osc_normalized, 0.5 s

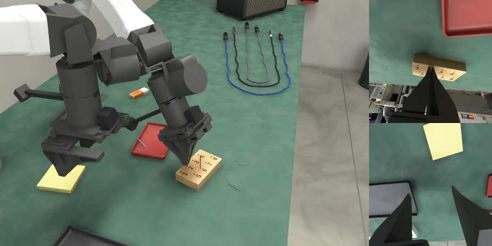R 270 13 114, 2 -3 -100, -10 99 -3, 75. L 431 169 34, 49 -11 -86, 22 98 0, 3. Camera 632 -357 523, -29 77 -57, 93 36 1

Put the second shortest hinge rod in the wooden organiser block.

[0.000, 0.000, 0.000, 0.000, 0.000, 0.000, -1.00, -0.011, 0.004, 0.031, 0.006, 0.017, 0.000, 0.66]
